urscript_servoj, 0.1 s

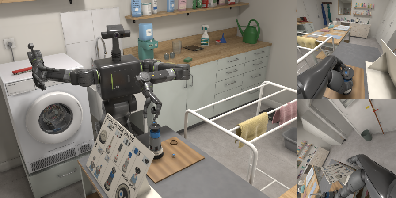R joints 94 133 -48 124 123 -60 94, 251 -448 415, 72 66 -22, 56 -74 -37, 96, tips 15 -12 123, 21 106 124, 4 106 125, -13 107 122, -28 104 102. L joints 100 19 -87 99 47 -85 134, 572 -21 227, 41 -49 -77, -77 -64 -1, 21, tips 15 -22 125, 14 -72 126, 7 -44 74, -10 -40 66, -21 -39 59. Torso joints 295. Base. Camera 1668 -504 902, -83 36 -43, 41 91 -3
servoj([1.6458, 2.3248, -0.8363, 2.1631, 2.1477, -1.0428, 1.6464]) # right
rq_move(0) # right
set_thumb([0.015, -0.012, 0.123]) # right
set_index([0.021, 0.106, 0.124]) # right
set_middle([0.004, 0.106, 0.125]) # right
set_ring([-0.013, 0.107, 0.122]) # right
set_little([-0.028, 0.104, 0.102]) # right
servoj([1.7456, 0.3320, -1.5099, 1.7209, 0.8191, -1.4836, 2.3319]) # left
rq_move(200) # left
set_thumb([0.015, -0.022, 0.125]) # left
set_index([0.014, -0.072, 0.126]) # left
set_middle([0.007, -0.044, 0.074]) # left
set_ring([-0.010, -0.040, 0.066]) # left
set_little([-0.021, -0.039, 0.059]) # left
set_torso([0.295])
set_base([0.000, 0.000, 0.0000])

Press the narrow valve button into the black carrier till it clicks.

servoj([1.7458, 0.3318, -1.5095, 1.7203, 0.8200, -1.4837, 2.3312]) # left
set_index([0.015, -0.071, 0.125]) # left
set_middle([0.007, -0.044, 0.073]) # left
